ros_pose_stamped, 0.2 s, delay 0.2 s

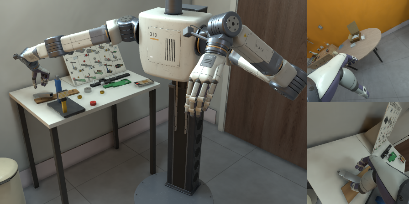R 153 -823 82, 13 -6 -99, -98 -13 -12, 46, tips 15 16 124, 24 77 125, 6 77 125, -10 40 66, -22 39 60. L 519 347 433, 0 0 -100, -100 0 0, 96, tips 15 12 123, 21 -106 124, 4 -106 125, -13 -107 122, -28 -104 102. Base. Camera 1275 678 841, -76 -48 -45, -54 84 0
right_pose: {position: {x: 0.1525, y: -0.8230, z: 0.0816}, orientation: {x: -0.749, y: 0.658, z: -0.069, w: 0.022}}
right_gripper: {position: 0.0462}
right_thumb: {thumb_x: 0.0154, thumb_y: 0.0161, thumb_z: 0.1242}
right_index: {index_x: 0.0236, index_y: 0.0774, index_z: 0.1254}
right_middle: {middle_x: 0.0065, middle_y: 0.0772, middle_z: 0.1253}
right_ring: {ring_x: -0.0098, ring_y: 0.0403, ring_z: 0.0661}
right_little: {little_x: -0.0216, little_y: 0.0391, little_z: 0.0596}
left_pose: {position: {x: 0.5195, y: 0.3472, z: 0.4330}, orientation: {x: 0.707, y: -0.707, z: 0.000, w: 0.000}}
left_gripper: {position: 0.0960}
left_thumb: {thumb_x: 0.0151, thumb_y: 0.0120, thumb_z: 0.1231}
left_index: {index_x: 0.0211, index_y: -0.1057, index_z: 0.1242}
left_middle: {middle_x: 0.0040, middle_y: -0.1062, middle_z: 0.1253}
left_ring: {ring_x: -0.0125, ring_y: -0.1069, ring_z: 0.1215}
left_little: {little_x: -0.0281, little_y: -0.1044, little_z: 0.1022}
base: {forward: 0.0000, left: 0.0000, turn_left: 0.000}

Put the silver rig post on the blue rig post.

right_pose: {position: {x: 0.1534, y: -0.8223, z: 0.0473}, orientation: {x: -0.748, y: 0.660, z: -0.064, w: 0.026}}
right_gripper: {position: 0.0466}
right_thumb: {thumb_x: 0.0157, thumb_y: 0.0159, thumb_z: 0.1240}
right_middle: {middle_x: 0.0062, middle_y: 0.0779, middle_z: 0.1250}
right_ring: {ring_x: -0.0099, ring_y: 0.0405, ring_z: 0.0654}
right_little: {little_x: -0.0214, little_y: 0.0391, little_z: 0.0597}
left_pose: {position: {x: 0.5196, y: 0.3472, z: 0.4329}, orientation: {x: 0.707, y: -0.707, z: 0.000, w: 0.000}}
base: {forward: 0.0001, left: 0.0001, turn_left: 0.000}
